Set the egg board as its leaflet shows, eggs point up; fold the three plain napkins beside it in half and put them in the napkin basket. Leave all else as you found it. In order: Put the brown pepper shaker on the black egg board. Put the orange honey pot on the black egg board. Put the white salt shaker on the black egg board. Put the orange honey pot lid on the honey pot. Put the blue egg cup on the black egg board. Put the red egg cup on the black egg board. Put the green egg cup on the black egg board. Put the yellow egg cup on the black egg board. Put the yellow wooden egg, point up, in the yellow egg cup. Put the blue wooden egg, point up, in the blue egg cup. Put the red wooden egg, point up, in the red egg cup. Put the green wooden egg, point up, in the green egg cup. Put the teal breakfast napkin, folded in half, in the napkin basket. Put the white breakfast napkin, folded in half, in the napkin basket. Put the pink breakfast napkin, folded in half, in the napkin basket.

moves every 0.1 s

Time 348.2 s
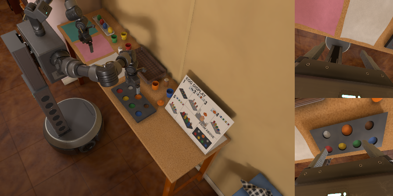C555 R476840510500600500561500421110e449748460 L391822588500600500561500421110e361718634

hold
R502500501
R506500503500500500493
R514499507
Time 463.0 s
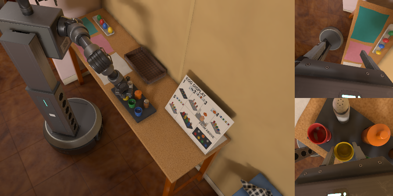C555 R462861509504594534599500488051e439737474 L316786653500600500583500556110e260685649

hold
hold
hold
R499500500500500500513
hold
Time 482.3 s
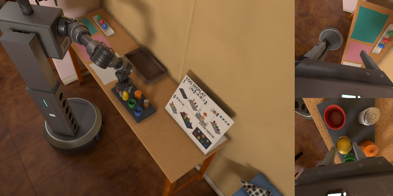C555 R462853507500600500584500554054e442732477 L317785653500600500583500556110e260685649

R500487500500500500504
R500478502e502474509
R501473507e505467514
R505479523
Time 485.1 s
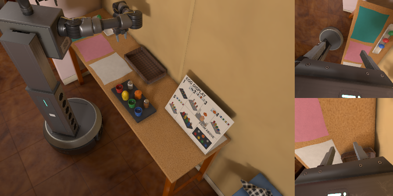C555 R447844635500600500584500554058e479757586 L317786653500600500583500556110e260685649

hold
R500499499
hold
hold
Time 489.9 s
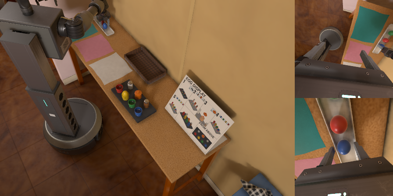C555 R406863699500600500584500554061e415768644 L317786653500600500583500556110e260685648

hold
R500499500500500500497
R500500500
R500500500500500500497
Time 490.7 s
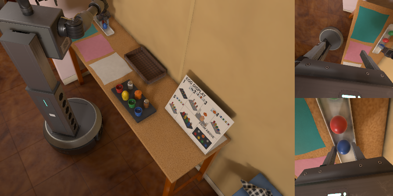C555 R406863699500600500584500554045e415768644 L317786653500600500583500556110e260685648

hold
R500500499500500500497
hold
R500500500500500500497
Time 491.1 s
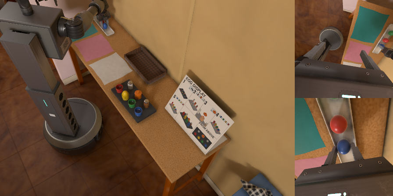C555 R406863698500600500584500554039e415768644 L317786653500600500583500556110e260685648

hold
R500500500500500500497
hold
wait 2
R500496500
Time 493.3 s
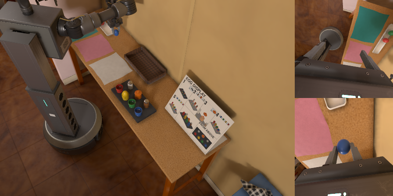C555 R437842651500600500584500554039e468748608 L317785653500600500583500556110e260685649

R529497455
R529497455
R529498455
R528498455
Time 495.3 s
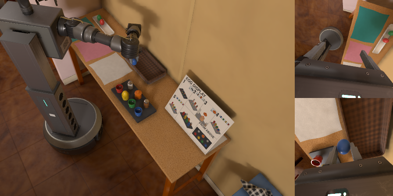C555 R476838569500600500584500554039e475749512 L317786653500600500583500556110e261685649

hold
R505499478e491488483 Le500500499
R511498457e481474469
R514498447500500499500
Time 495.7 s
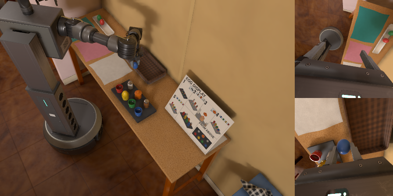C555 R479838557500600500584500554039e471744506 L317785653500600500583500556110e261685649

R512498447
R510499447
R510499448e470492466
R510500448e471495470
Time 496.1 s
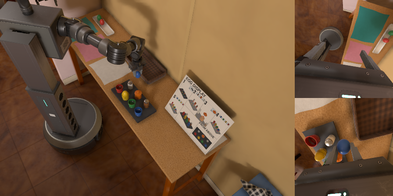C555 R483838535500600500584500554039e459739490 L317786653500600500583500556110e261685649

R509500447e473494475
R510499447e476493480
R510500447e477494482
R509500448e480496485
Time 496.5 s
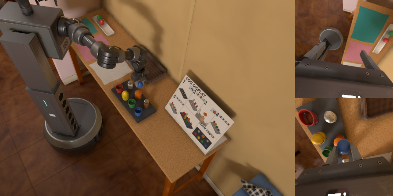C555 R487838515500600500584500554039e449736481 L317786653500600500583500556110e260685648

R509499447e482496487
R506500448e484497489
R501501449e484497490
R495502452e484499490
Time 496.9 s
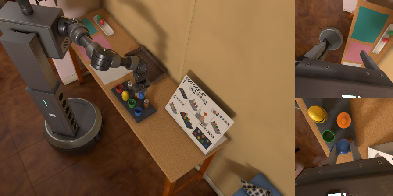C555 R490838493500600500584500554039e441735476 L317786653500600500583500556110e261685649

R490503455
R489505463e489497494
R491508472e495496498
R495512483e499502499
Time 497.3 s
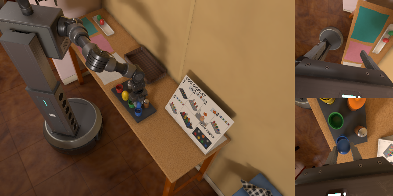C555 R486841477500600500584500554039e436734473 L316785653500600500583500556110e261685649

R498514493
R499513498
R500508499
R500504499
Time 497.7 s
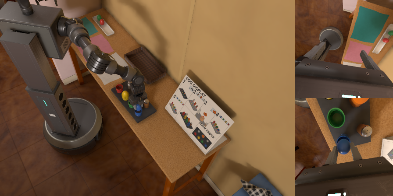C555 R486846474500600500584500554039e437737472 L317785653500600500583500556110e261685649

hold
hold
R500499501
hold
hold
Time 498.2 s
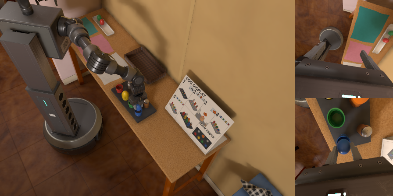C555 R486846475500600500584500554039e437737473 L317786653500600500583500556110e261685649

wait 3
R499501500
R499503500
R499505500
R499505499
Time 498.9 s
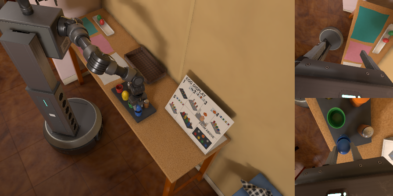C555 R485848475500600500584500554039e437738472 L317785653500600500583500556110e261685649

R499505499
R499505500
R500505500
R500505500
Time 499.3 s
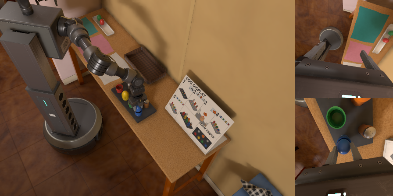C555 R485850474500600500584500554039e437740472 L317785653500600500583500556110e261685649

R500505500
R500505500
R500504500
R500504500
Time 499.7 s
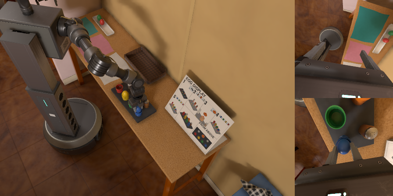C555 R485852474500600500584500554039e438742472 L317785653500600500583500556110e261685649

R500503500
R500503501
R500503501
R499502500
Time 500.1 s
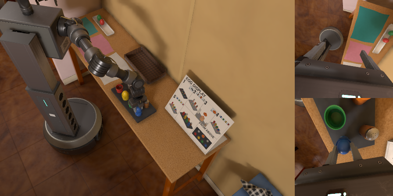C555 R485853474500600500584500554039e438743473 L317785653500600500583500556110e261685649

R499502500
R500502500
R500500500
hold
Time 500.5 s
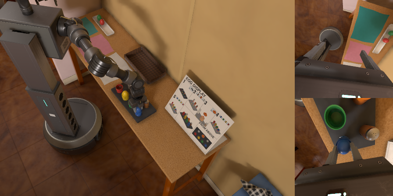C555 R485854474500600500584500554039e438743473 L316786653500600500583500556110e261685649

hold
hold
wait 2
R500500500500500500504
hold
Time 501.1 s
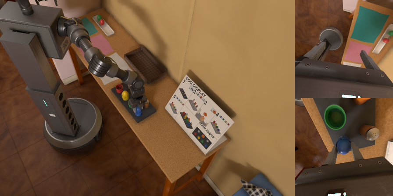C555 R485854474500600500584500554043e438743473 L317785653500600500583500556110e261685649

R500500500500500500506
hold
R499499500500500500505
R499498500
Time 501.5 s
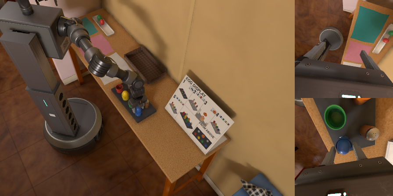C555 R485853474500600500584500554054e438743473 L317785653500600500583500556110e261685649

R500498500
hold
hold
hold
R500494500
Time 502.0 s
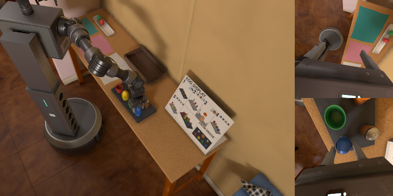C555 R485853474500600500584500554054e438743473 L317785653500600500583500556110e261685649

R500487500500500500504
R499477502
R498471506
R498474519
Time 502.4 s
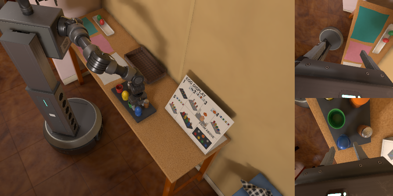C555 R485844475500600500584500554058e437735473 L317785653500600500583500556110e261685649

R497484534e506478508
R496493546e511484510
R495498552
R495500553
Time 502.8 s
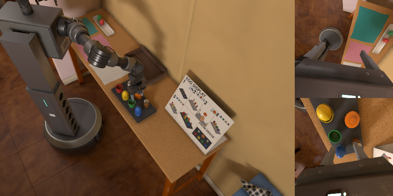C555 R483840493500600500584500554058e440729476 L317786653500600500583500557110e261685649

R495500551
R495500552
R495500552
R494501553e525507519
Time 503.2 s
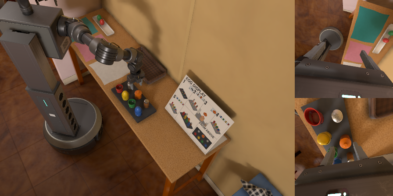C555 R481840513500600500584500554058e449730482 L317785653500600500583500556110e261685649

R495501554e526510520
R495500553e527510523
R495500553e530509530
R495500553e530510532
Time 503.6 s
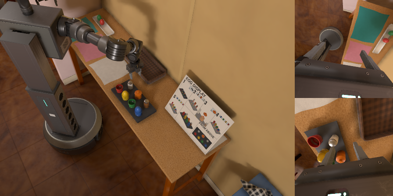C555 R479840538500600500584500554058e461734493 L317786653500600500583500556110e261685649

R494500552e529512535
R492500552e528513538
R490501552e527515540
R487501552e525517542
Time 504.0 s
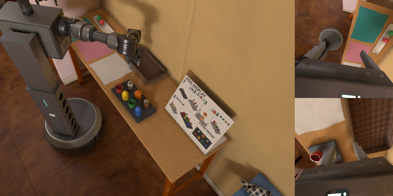C555 R476840558500600500584500554058e473740509 L317785653500600500583500556110e261685649

R485501551e522519543
R483502549
R482502550
R483501550
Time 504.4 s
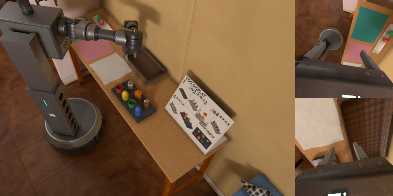C555 R468841582500600500584500554058e481748529 L317785653500600500583500556110e261685649

R483502549
R483502550
R483502550
R483502550e501512553
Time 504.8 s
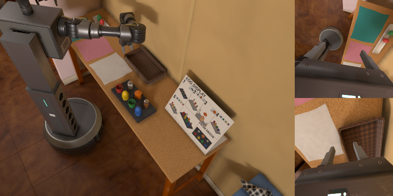C555 R461842604500600500584500554058e484755552 L317785653500600500583500556110e261685649

R482502550e497507556
R481501549e494500555
R481501545e492496550
R488501528501501500500e494493531
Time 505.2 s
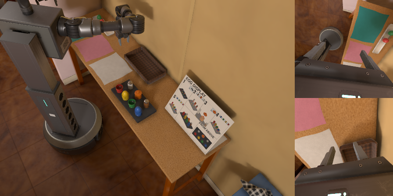C555 R454843622500600500584500554058e482756576 L317785653500600500583500556110e261685649

Re498497509
R500499499
hold
R499500503
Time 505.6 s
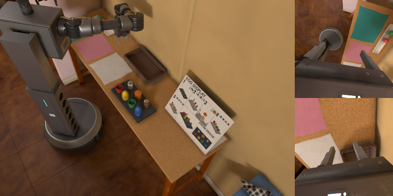C555 R452843627500600500585500553058e481755578 L317785653500600500583500556110e261685649

R488501520501500501500e495496519
R477502537502501501500e489489537
R472501546503502501500e484491545
R472501546503502502500e482498543
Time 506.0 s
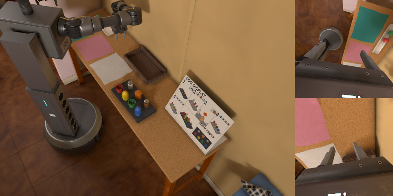C555 R444843640499600503585499552058e477753591 L317785653500600500583500557110e261685649

R471502545503502502500
R472502544503502502503
R471501545503502502500
R471501545503502501500
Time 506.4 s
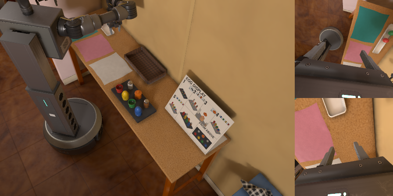C555 R432844659496600507587500550061e467754608 L317785653500600500583500556110e261685649

R471502545503502501500
R471502545503502501500
R471501545504501501500
R472501544504501502500e468501531
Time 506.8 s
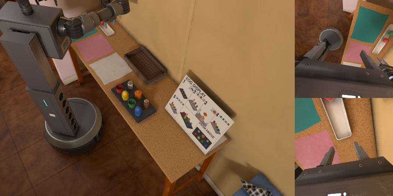C555 R419845678495599511588499547061e454757623 L316786653500600500583500556110e261685649

R472502545503502502500
R472501545503502501500
R470501545504502501500
R472503543503502501500
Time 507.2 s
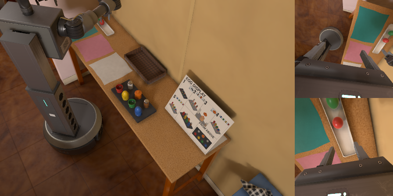C555 R407846698492598516589500545061e438758635 L317785653500600500583500556110e260685648

R477510536503502501500
R482517528503501501500
R490524516
R495527508
